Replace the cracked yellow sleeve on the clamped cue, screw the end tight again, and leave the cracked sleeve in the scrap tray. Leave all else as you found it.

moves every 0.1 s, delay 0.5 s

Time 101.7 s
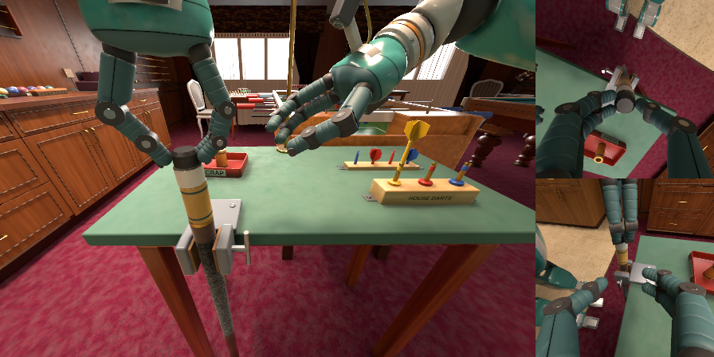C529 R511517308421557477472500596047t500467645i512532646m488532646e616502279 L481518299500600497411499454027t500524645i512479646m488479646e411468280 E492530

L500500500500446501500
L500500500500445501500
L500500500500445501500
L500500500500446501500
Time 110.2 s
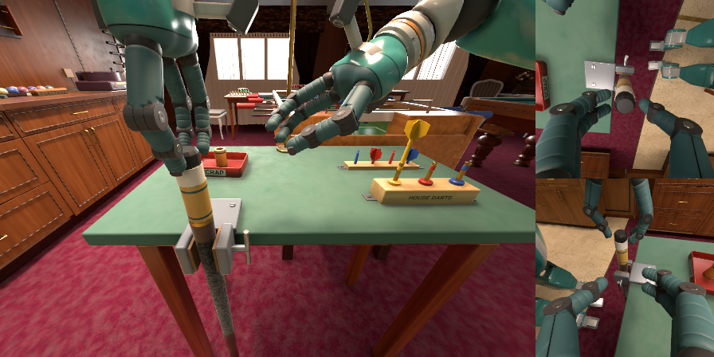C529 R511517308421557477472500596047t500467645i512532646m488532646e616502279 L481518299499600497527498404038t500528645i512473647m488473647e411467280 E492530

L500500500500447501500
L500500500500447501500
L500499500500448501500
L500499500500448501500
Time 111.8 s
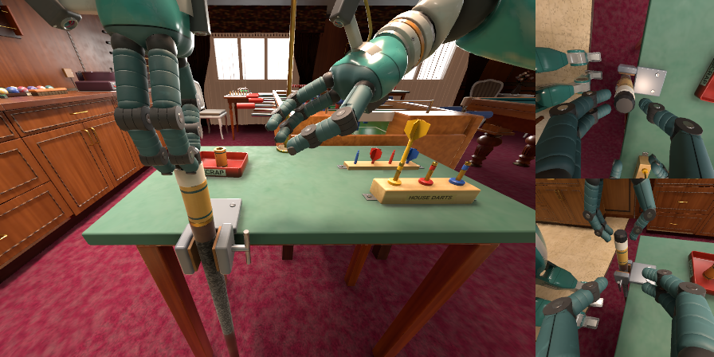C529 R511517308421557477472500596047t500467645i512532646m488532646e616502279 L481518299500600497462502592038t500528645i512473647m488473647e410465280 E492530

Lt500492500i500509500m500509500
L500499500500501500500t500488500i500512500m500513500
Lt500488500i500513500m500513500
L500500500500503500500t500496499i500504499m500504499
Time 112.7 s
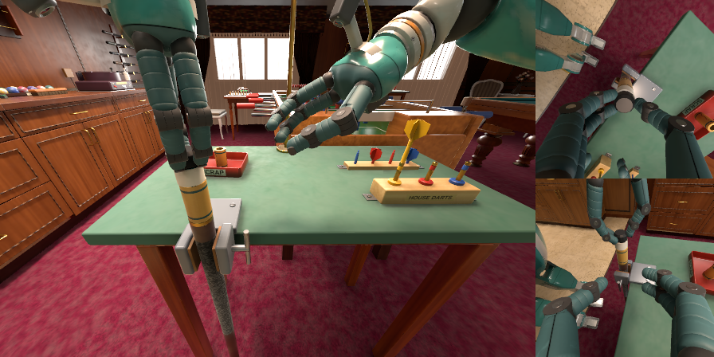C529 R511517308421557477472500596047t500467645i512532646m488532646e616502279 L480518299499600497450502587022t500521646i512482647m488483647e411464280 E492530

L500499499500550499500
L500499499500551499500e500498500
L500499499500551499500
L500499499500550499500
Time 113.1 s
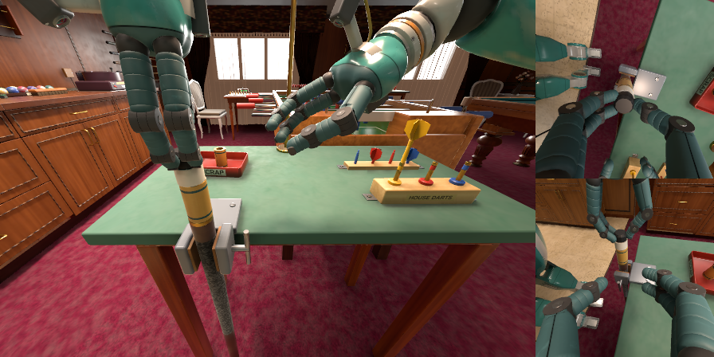C529 R511517308421557477472500596047t500467645i512532646m488532646e616502279 L481519299500600497496503600018t500519644i512484646m488484646e411465280 E492530

L499499500500550499500
L499499500500550499500
L499499500500550499500
L499499500500550499500
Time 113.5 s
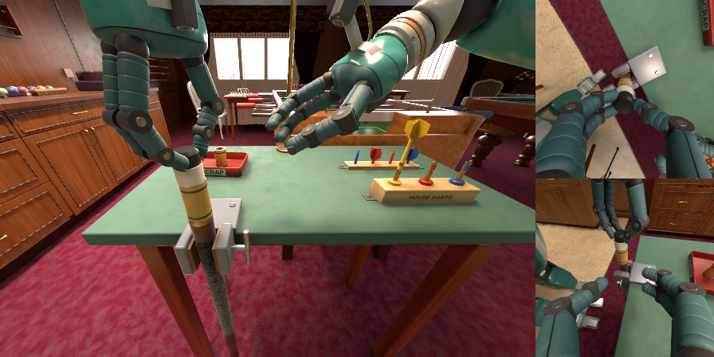C530 R509514307421557478473500596047t500467645i512532646m488532646e614499277 L479516298499600497566502575018t500519644i512484646m488484646e409462278 E492530

L499499500500550499500
L499499500500551498500
L499499501500551498500
L500499501500550499500
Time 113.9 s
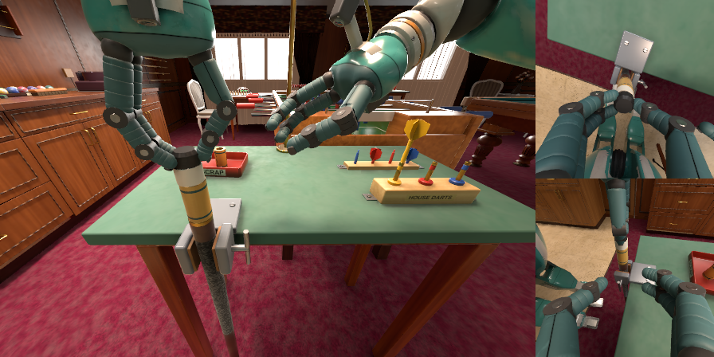C530 R509514307421557478473500596047t500467645i512532646m488532646e614499277 L479516298499600497600501509018t500519645i512484646m488484646e409463279 E492530

L500499501500550499500
L500499501499550499500
L500499501499550499500
L500499501499550498500
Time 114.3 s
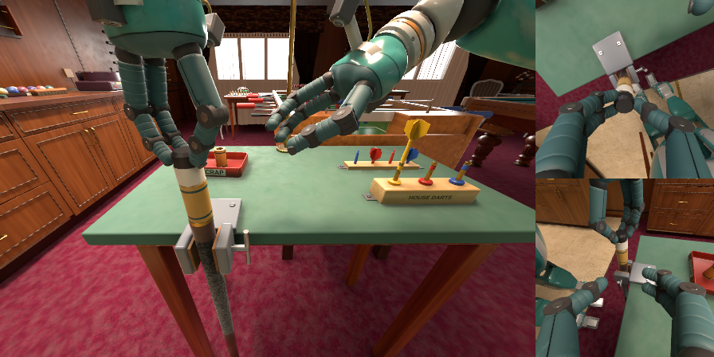C530 R509514307421557478473500596047t500467645i512532646m488532646e614499277 L478516298499600498572499430018t500519645i512484646m488485646e409464278 E492530

L500499501500551498500
L500498501500551499500
L500498501500547499500
L501499501499529500500
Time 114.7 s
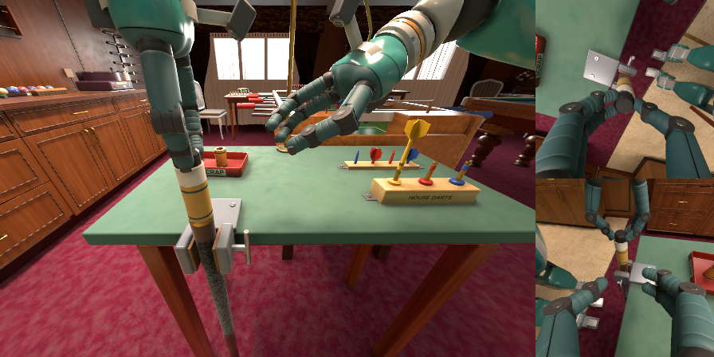C529 R511517308421557477472500596047t500467645i512532646m488532646e616502279 L481519299499600498514498401018t500519645i512484646m488485646e411468280 E492530

hold
L501499500500502500500
hold
hold
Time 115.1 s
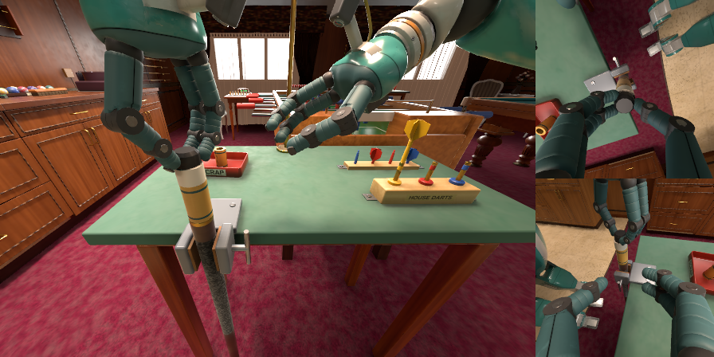C529 R511517308421557477472500596047t500467645i512532646m488532646e616502279 L480519299500600498439498420018t500519645i512484646m488485646e411468280 E492530

Lt500474487i500518492m500518492
Lt500491497i500507498m500506498
Lt500501500i500499500m500499500
L501497500t500502500i500498500m500498500
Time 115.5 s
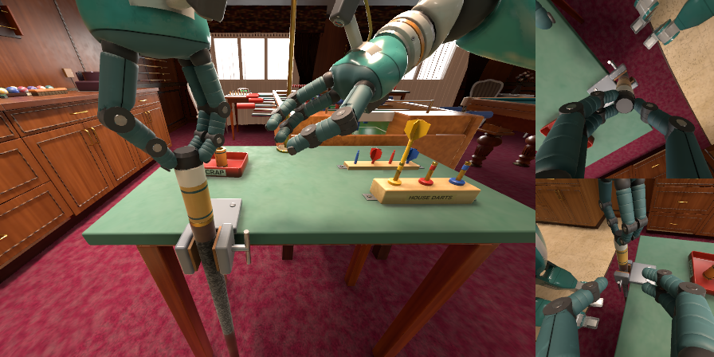C529 R511517308421557477472500596047t500467645i512532646m488532646e616502279 L480519299500600498437498423018t500519645i512484646m488485646e411469280 E492530

L500488500t500503500i500497500m500497500
L499478500t500503500i500496500m500496500
L492470503t500512500i500487500m500486500e496480497
L483467506t500519500i500479500m500479500e490478493
L473474510t500525500i500473500m500473500
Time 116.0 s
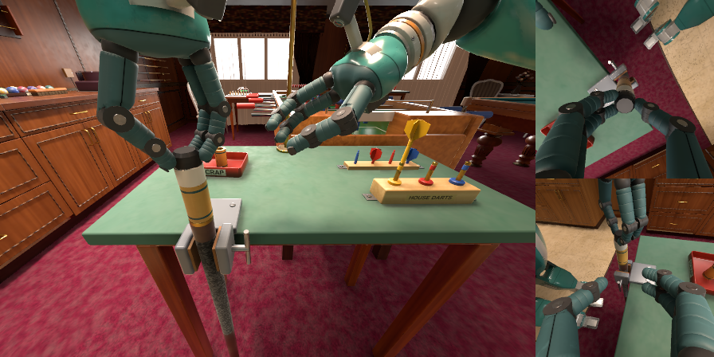C529 R511517308421557477472500596047t500467645i512532646m488532646e616502279 L481518299500600498436498423023t500522645i512482646m488482646e411468280 E492530

L467485513t500522500i500475500m500475500
L470491511
L479494508
L490497504
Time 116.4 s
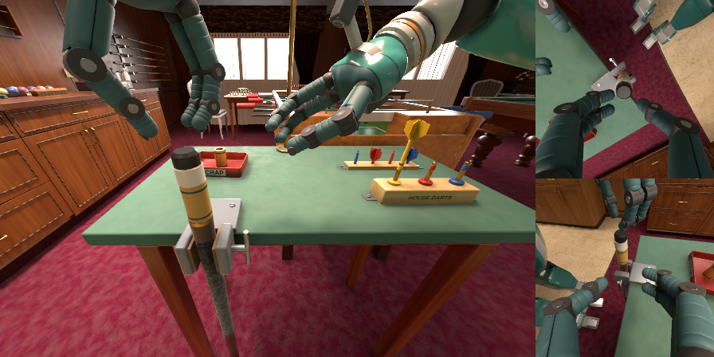C530 R509514307421557478473500596047t500467645i512532646m488532646e613499277 L475503299500600498436498423043t500532646i512472646m488472647e407458277 E492530

hold
hold
hold
hold
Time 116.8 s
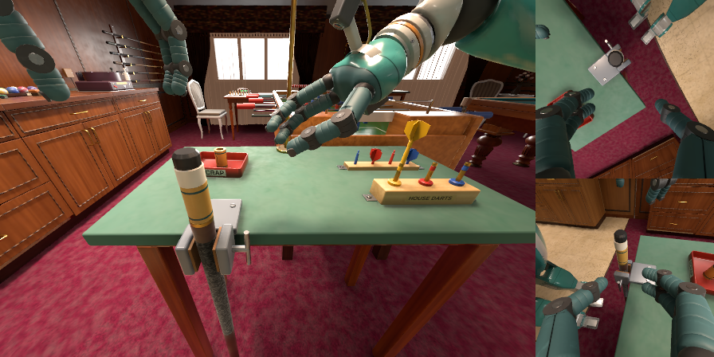C529 R511517308421557477472500596047t500467645i512532646m488532646e616502279 L465501305500600498436498423088t500553646i512448647m488448647e401459273 E492530

hold
hold
hold
hold
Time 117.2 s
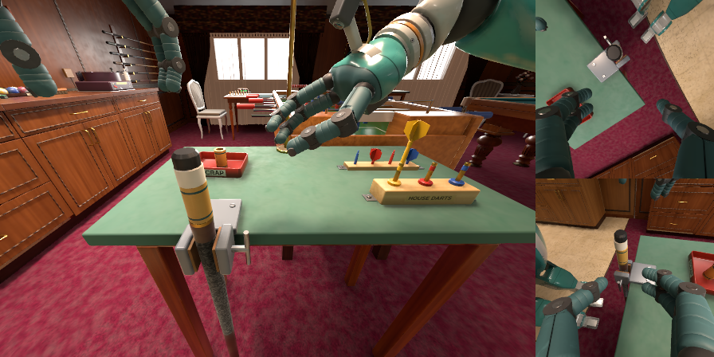C530 R509514307421557478473500596047t500467645i512532646m488532646e613499277 L462498304500600498436498423089t500554646i512447646m488447647e399456272 E492530

hold
hold
hold
hold
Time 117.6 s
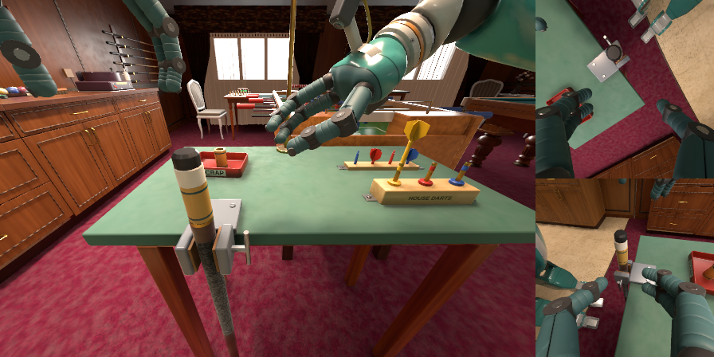C529 R511517308421557477472500596047t500467645i512532646m488532646e616502279 L464501305500600498436498423089t500554646i512447646m488447647e401459273 E492530

hold
hold
hold
hold
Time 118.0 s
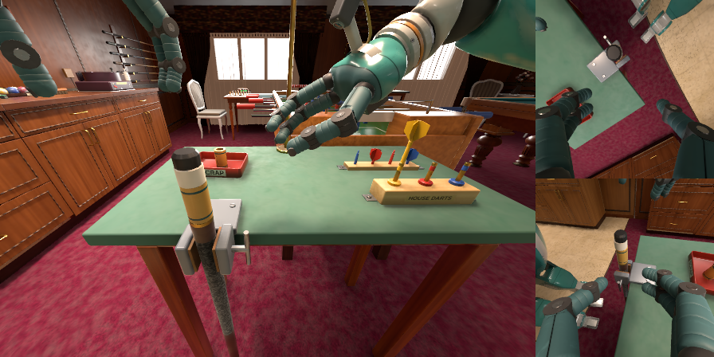C529 R511517308421557477472500596047t500467645i512532646m488532646e616502279 L464501305500600498436498423089t500554646i512447646m488447647e401459273 E492530

done
